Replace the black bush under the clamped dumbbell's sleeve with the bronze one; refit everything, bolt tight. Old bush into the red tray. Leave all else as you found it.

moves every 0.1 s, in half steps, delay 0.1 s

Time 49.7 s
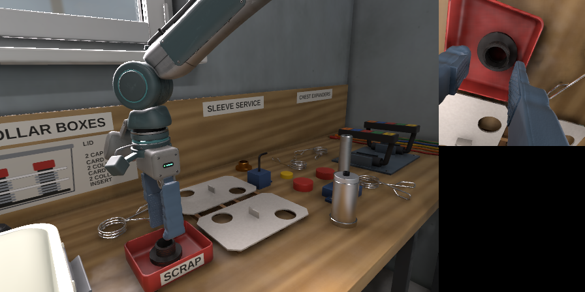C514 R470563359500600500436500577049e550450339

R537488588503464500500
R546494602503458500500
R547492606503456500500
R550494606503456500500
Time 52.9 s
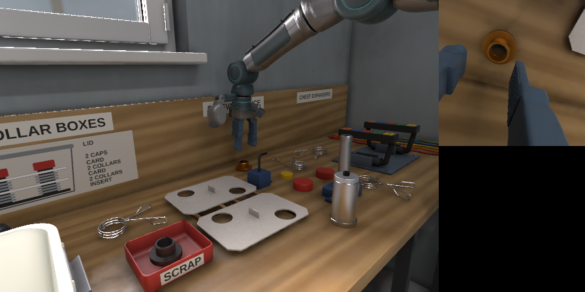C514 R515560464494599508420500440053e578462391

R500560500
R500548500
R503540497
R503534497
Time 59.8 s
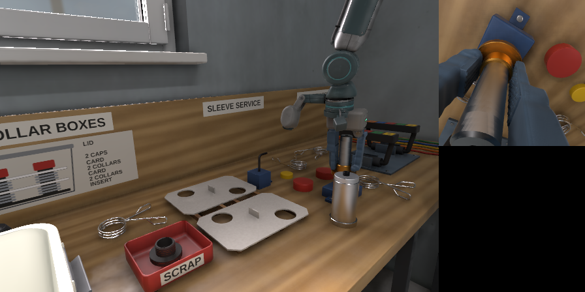C514 R576560410507599508422500562042e596409375

hold
hold
R499494499
R496490501
hold
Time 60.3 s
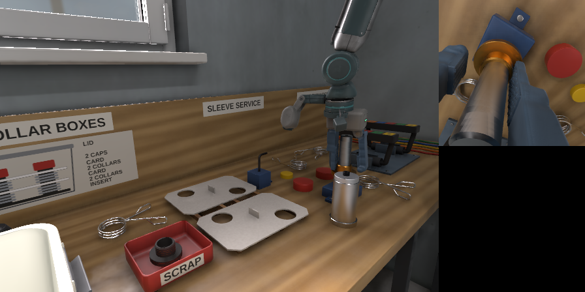C514 R576560410507599508422500562051e596409374

R499496499
R500498497
hold
R500492497
R501466499
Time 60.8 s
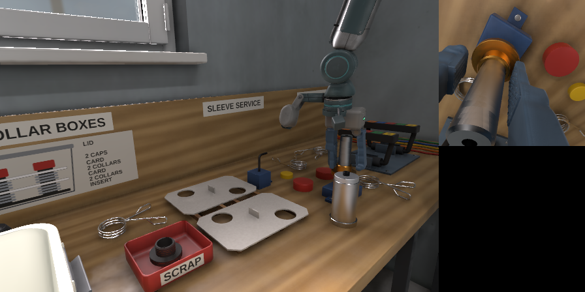C514 R575559410507599508422500562051e597409374

R501436499
R501410499
R500400494500500500514
R494406486500502500500
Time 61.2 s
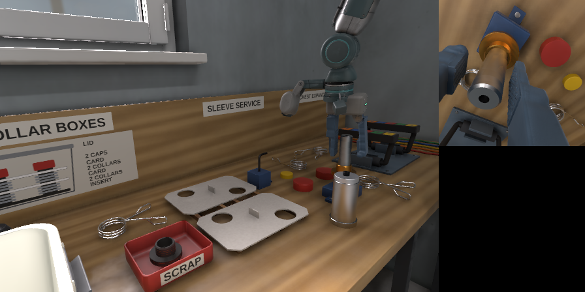C514 R576545410507599508422500562051e604398366

R486422472499504501500
R474450446496512504500
R464478422494518506500
R459498408493522504500
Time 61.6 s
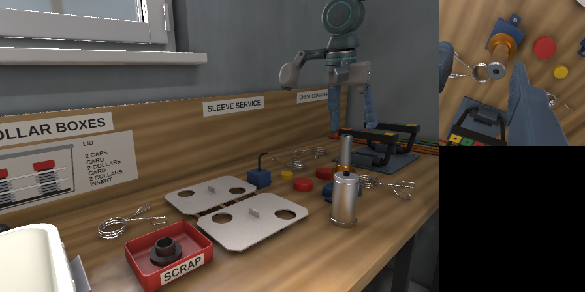C514 R572532403505600506425499567065e607391356

R456508405492522506500
R462516414493520507500
R470524431494518506500
R483536458496512504500
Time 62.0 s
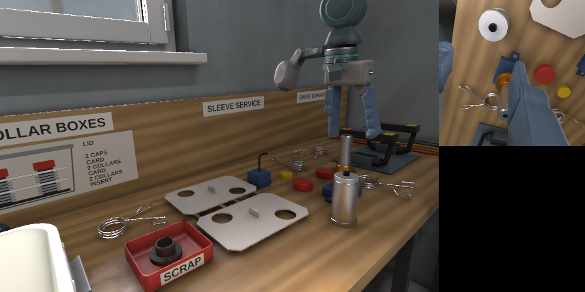C514 R563534385502600502436500577065e602391350

R493542484497506503500
R500530497
hold
hold
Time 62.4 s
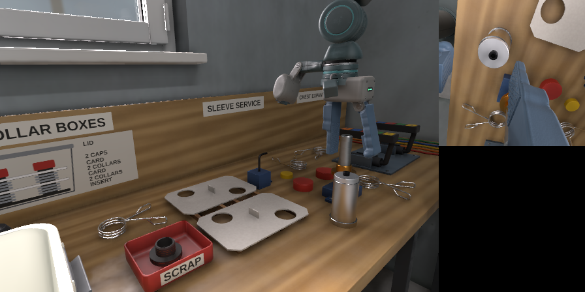C514 R561541382501600500440500580065e598394353

hold
R501526499499500501497
R500550497500500500497
R501558496500500500500
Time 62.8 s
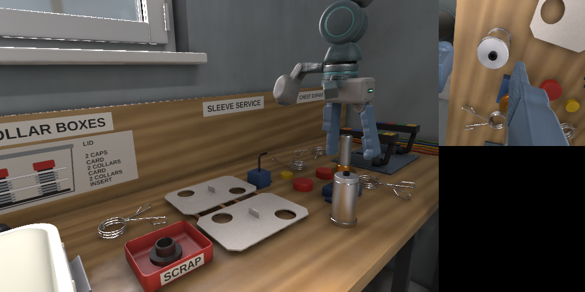C514 R561545381500600500440500580062e595397355

R501548496
R504544499
R503544500
R501544499
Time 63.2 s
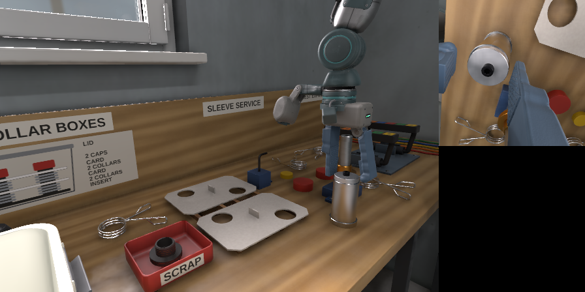C514 R561555381500600500440500580062e589404360

R503540497
R503524494
R506506494
R504498496
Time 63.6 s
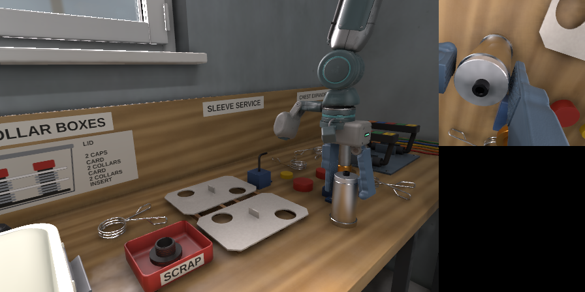C514 R561563381500600500439500580062e585408362

hold
hold
R501498499500500500460
R501498499500500500460
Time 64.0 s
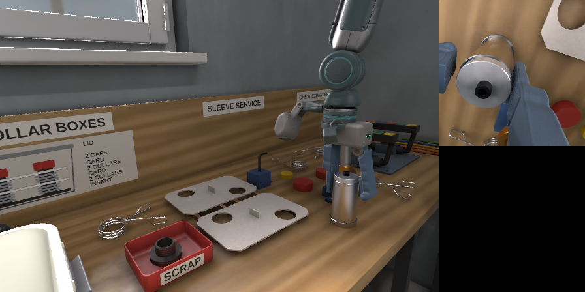C514 R562563380500600500439500580062e585408362

R501496499500500500460
R501496499500500500460
R501498499500500500490
R501498499500500500490
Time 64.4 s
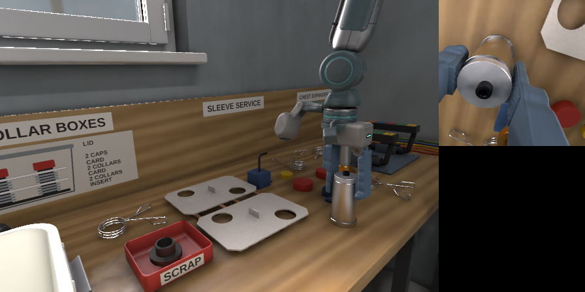C514 R562563380500600500439500580051e586408362

R501498499500500500490
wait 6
R501462499
R501426499
R501390501
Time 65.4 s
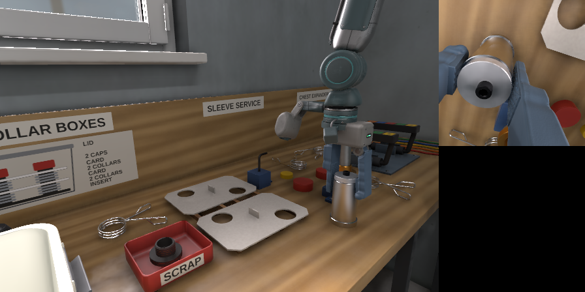C514 R562559381500600500439499580051e589403359

R504374504
R507372518
R514380531
R520390548
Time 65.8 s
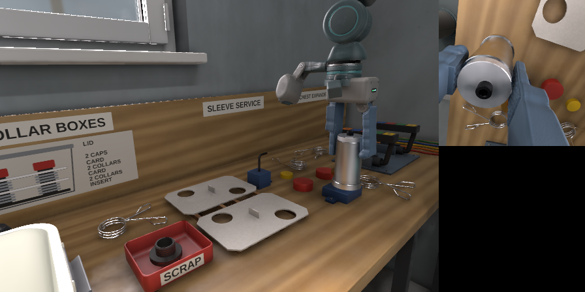C514 R563535383500600500439500580051e605389349

R526398562
R533410575
R538424583
R541448592
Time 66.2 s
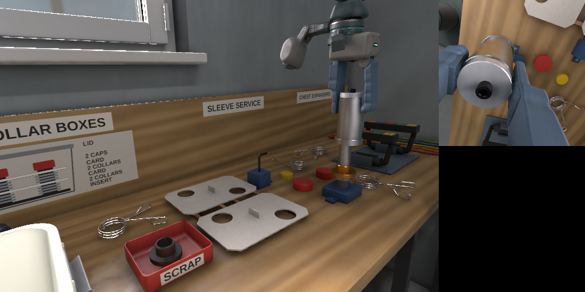C514 R569517396500600500439500580051e616384348

R540472588
R529500562
R516514532
R506512508
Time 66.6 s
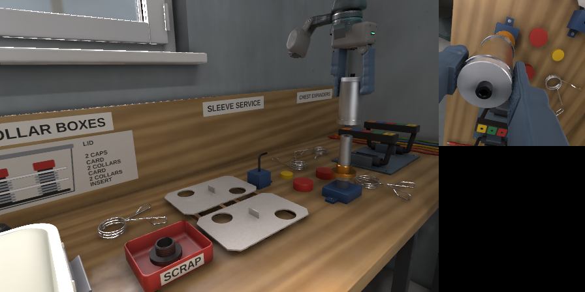C514 R576514411500600500440500580051e618386354

R501498501
hold
hold
R500510497
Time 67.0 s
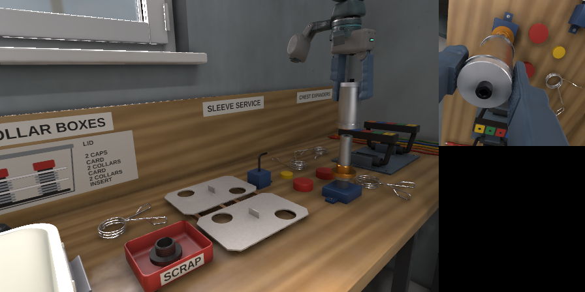C514 R576516412500600501440499580051e617387355

R500526497
R501534496
R501530496
R501530496
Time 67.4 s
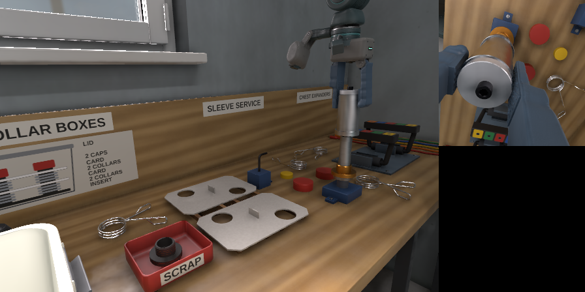C514 R576522412500600501440499580051e615389358

R501534496
R500544497
R500552497499500499500
R501548496
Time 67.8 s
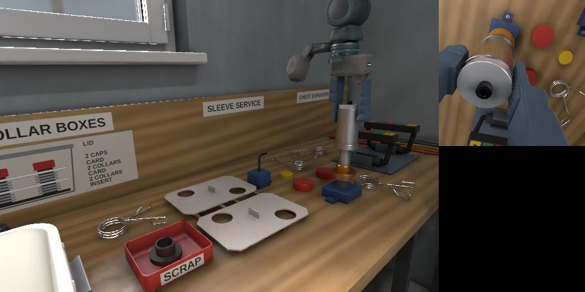C514 R576532412500600501440499580051e610394364

R503536497
R503524497
R501516496
R501514496
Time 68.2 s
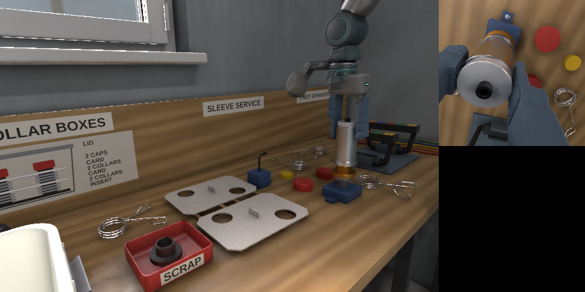C514 R576541412500600500440499580051e607398368

R500512497499500499500
R500508497
R500506497500500500513
hold
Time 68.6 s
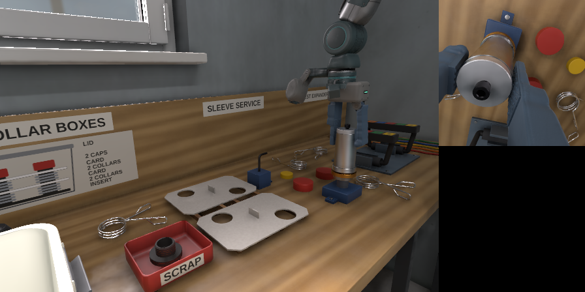C514 R576545412500600500440500580051e606400370

hold
hold
hold
R500496500
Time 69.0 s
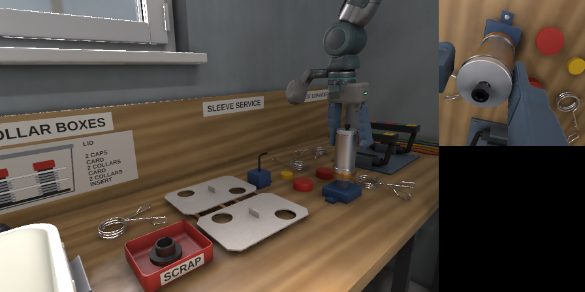C514 R576545412500600500440500580064e606400370

R499492501
R497492503
hold
hold
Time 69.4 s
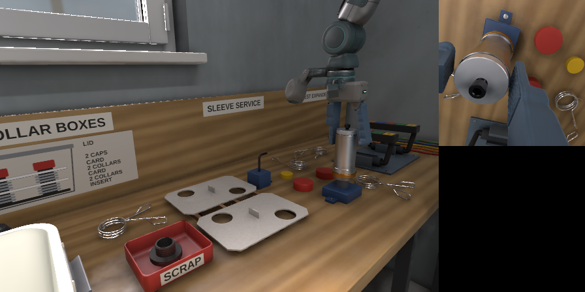C514 R575544413500600500440500580064e606400370

hold
R501466496
R500434497
R496412499
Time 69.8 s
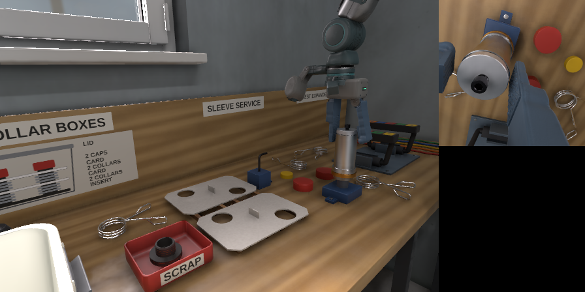C514 R575538413500600500440500580064e608396367

R486412503500500500471
R466432511
R446460520
R425494527
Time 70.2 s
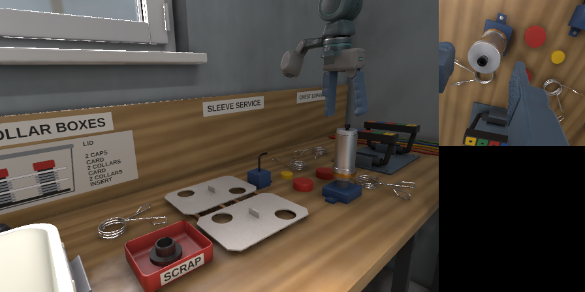C514 R569524415500600500440500580064e610393362

R410514534
R404524534
R404524534
R405524533
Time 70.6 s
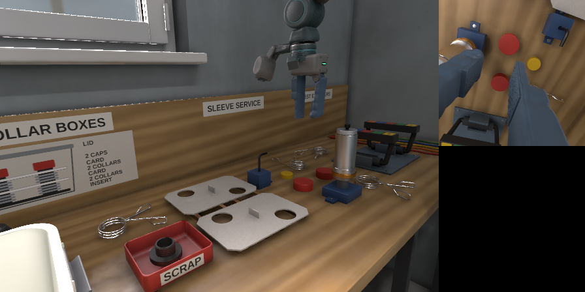C514 R550528423501600500440501580035e598403368

R407526534
R410534534
R415544531
R438560523
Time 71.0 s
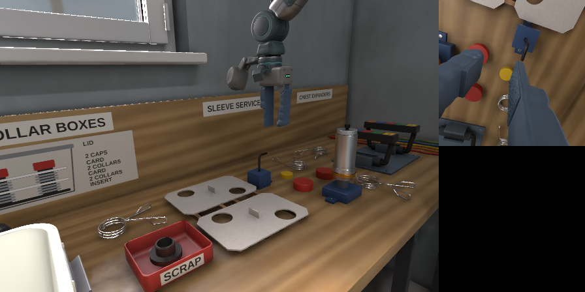C514 R531536431501600500440501580035e586418375

R463570511
R487572504
R497562500
R501538499
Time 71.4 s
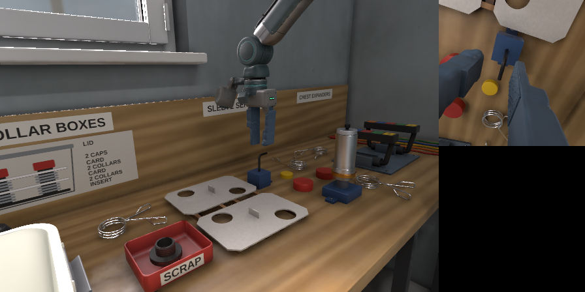C514 R526550432501600500440500580035e581429379

hold
hold
hold
R510514501501500501490
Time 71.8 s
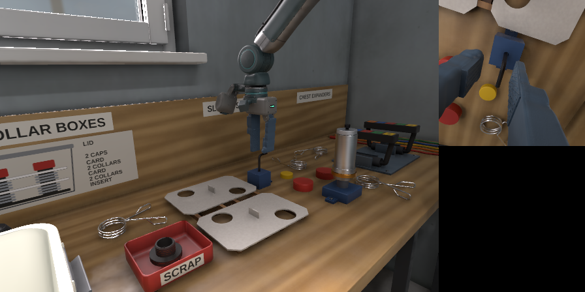C514 R526552432500600500440500580035e580430379

R517530503
R516538501501500501500
R510530499501500501487
R507518493
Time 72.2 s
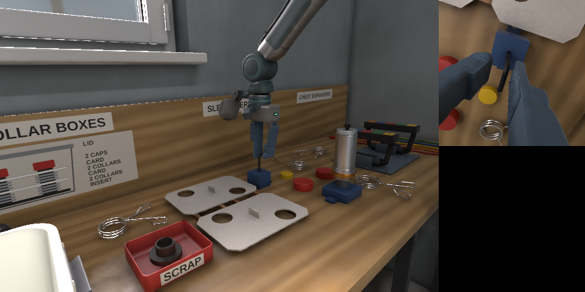C514 R528559433499600501440499580020e580432381

R506504491
R503496494
hold
hold
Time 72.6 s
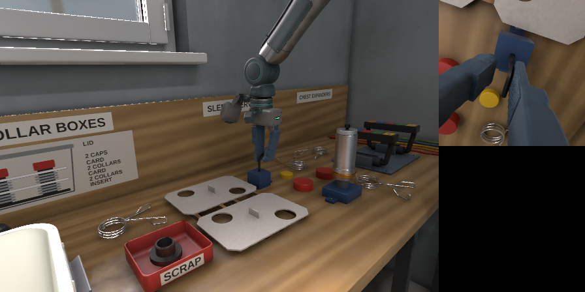C514 R529560432499600501440498580020e580432381

R503498497500500500480
hold
hold
hold
R500498497
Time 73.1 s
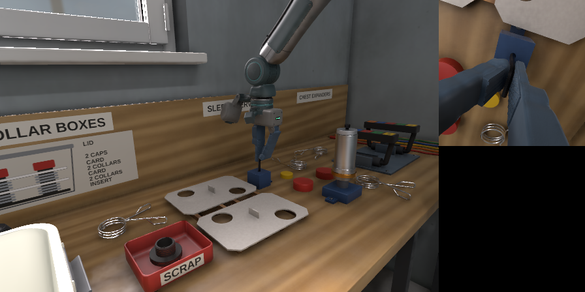C514 R529560432499600501440498580006e580432381

hold
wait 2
R500482497
R500464497
R501442499
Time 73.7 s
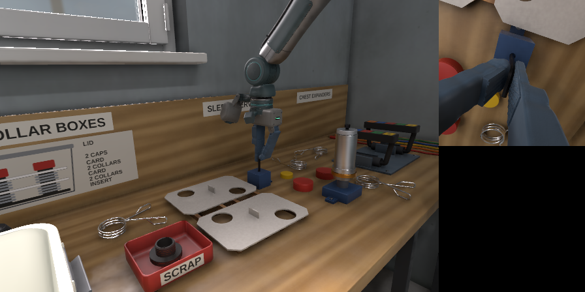C514 R529558432499600501440498580006e581430380

R501430499
R501424499
R501422499
R508414494
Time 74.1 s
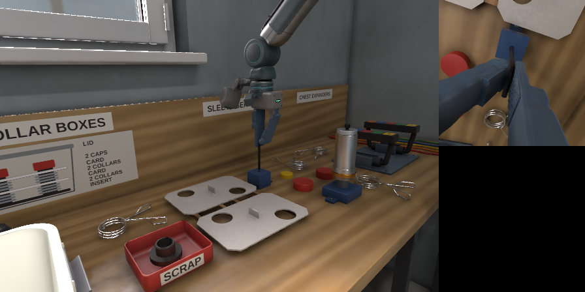C514 R529544432499600501440498580005e584422377

R520408489499498499500
R542412480499492499500
R562424471499484499500
R576436466500478500500
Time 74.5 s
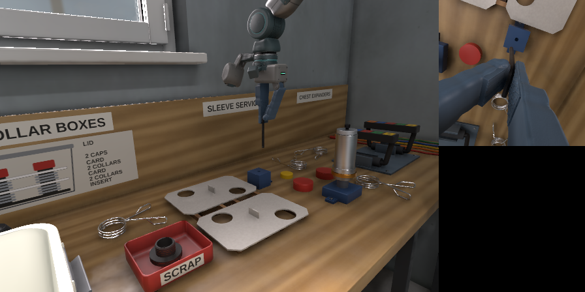C514 R535527430499600501437499577005e593408370

R585446463499476499500
R589452461499476499500
R588456460499476499500
R588456460499478499500
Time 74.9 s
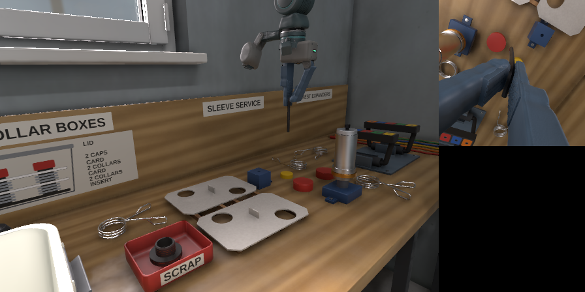C514 R552516422499600501424498565005e606395362

R588456460500478497500
R590454460500478497500
R588456460497478497500
R575462467497480497500
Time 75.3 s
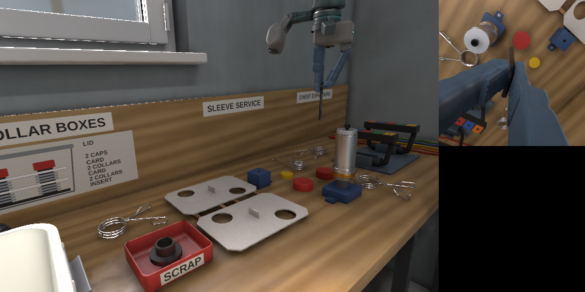C514 R570508414499600501415499552005e619385352

R558470473499484499500
R532482484
hold
R501498499500500497500
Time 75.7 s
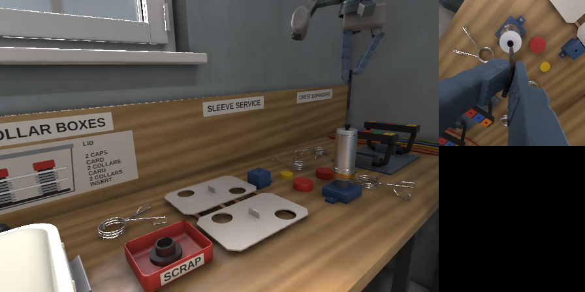C514 R580503409499600500410499545005e624382347

hold
hold
hold
hold
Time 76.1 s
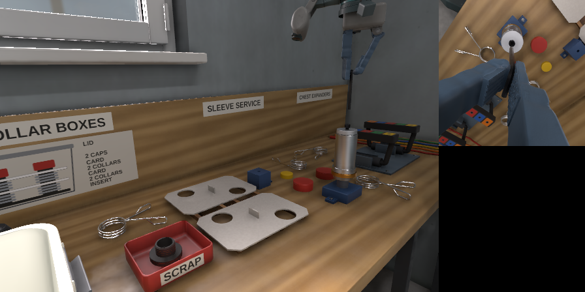C514 R580503409500600500410500544005e624382347

R499510499501480501500
R497522497501462501500
R496530496501450501500
R496530496501450501500
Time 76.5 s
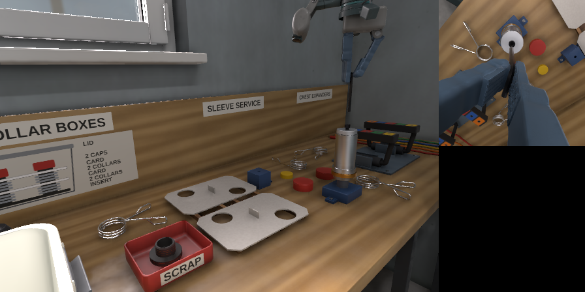C514 R580506409500600500404500528005e622383348

R499526496501464501500
R500520497501482501500
R500514497
R501512499
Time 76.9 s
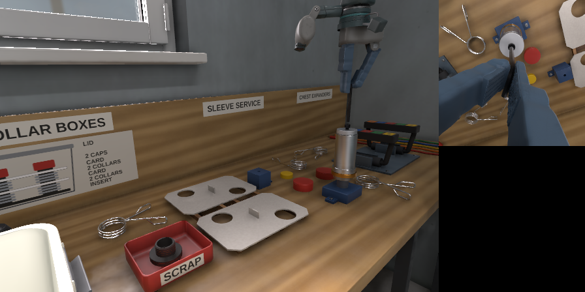C514 R579512409499600501400499506005e621384351

R501506499
hold
hold
R500500497
R501502499500504500500
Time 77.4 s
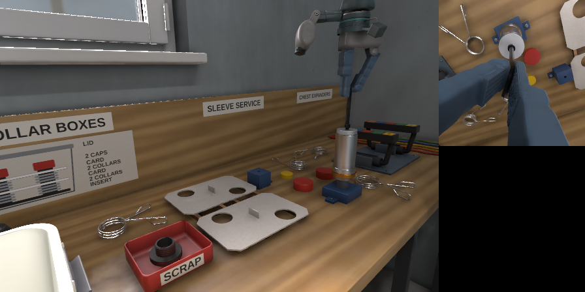C514 R579513409499600501400499506005e620385351

R504502499500528500500
R506500497500556500500
R508500497501570499500
R507500496501568499500
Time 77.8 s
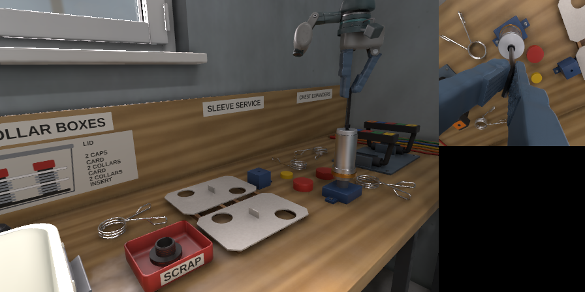C514 R580513409499600501405499532005e620385352

R506500497500544500500
R503500497500518500500
hold
hold
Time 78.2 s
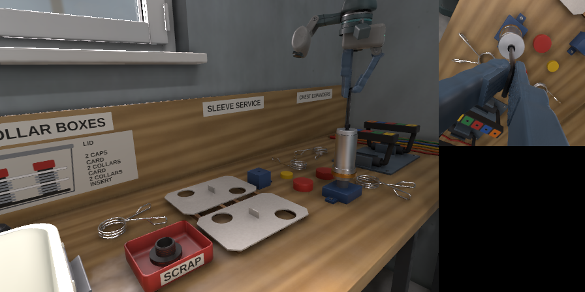C514 R580513409499600501416499555005e621385351

R501500499500500500520
hold
hold
R500498497
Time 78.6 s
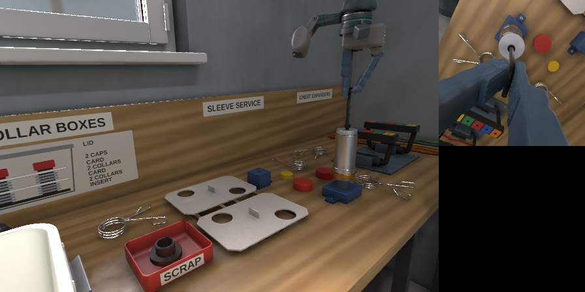C514 R580514409499600501416499555022e620385352

R499496499501500501540
R493490507500500500540
R492486520499500499532
R513490524499494499500
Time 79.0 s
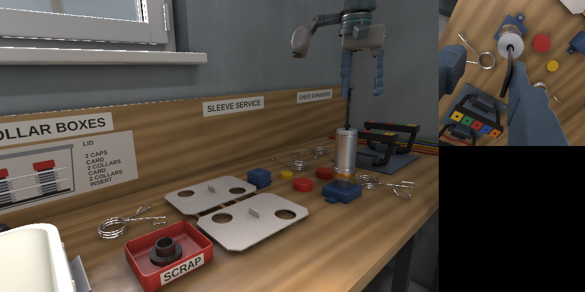C514 R579513410499600501416499555067e620385353

R540496517499488499500
R548498491500486500500
R538496467500486500500
R515496442500486500500
